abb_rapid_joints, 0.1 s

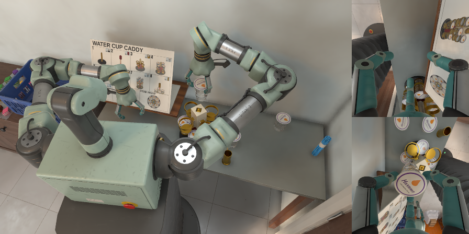R joints 98 49 -81 113 -125 127 49, 446 -239 1122, 1 0 -100, -88 48 -1, 57, tips 0 -37 145, 32 19 146, -31 18 145. L joints 88 28 -97 119 -127 101 80, 405 87 967, 0 0 -100, 94 33 0, 82, tips 0 49 146, 42 -24 146, -43 -25 146. Torso joints 430. Base. Camera -232 -266 1859, 56 13 -82, 12 -99 -7
T_ROB_R: MoveAbsJ [98.1,48.9,-80.6,112.8,-124.8,127.2,49.0], vmax, fine, tool0;
T_ROB_R: g_MoveTo 57.4;
T_ROB_R: Set_thumb [0.0,-36.6,145.3];
T_ROB_R: Set_index [32.3,18.9,145.6];
T_ROB_R: Set_middle [-31.4,17.9,145.3];
T_ROB_L: MoveAbsJ [87.7,28.5,-97.1,119.3,-127.4,101.1,79.5], vmax, fine, tool0;
T_ROB_L: g_MoveTo 81.7;
T_ROB_L: Set_thumb [0.0,48.9,146.4];
T_ROB_L: Set_index [42.0,-24.3,146.1];
T_ROB_L: Set_middle [-42.6,-24.6,146.2];
Set_torso [430.2];
Set_base [0.0,0.0,0.0];

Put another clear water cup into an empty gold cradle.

T_ROB_R: MoveAbsJ [97.5,45.3,-77.2,124.6,-120.7,127.3,50.5], vmax, fine, tool0;
T_ROB_R: g_MoveTo 42.7;
T_ROB_R: Set_thumb [0.0,-13.5,137.2];
T_ROB_R: Set_index [1.7,0.5,131.1];
T_ROB_R: Set_middle [-1.4,1.0,131.3];
T_ROB_L: g_MoveTo 82.1;
T_ROB_L: Set_thumb [0.0,48.5,146.4];
T_ROB_L: Set_index [42.2,-24.4,146.2];
T_ROB_L: Set_middle [-42.9,-24.8,146.2];
Set_base [-0.2,0.0,0.0];
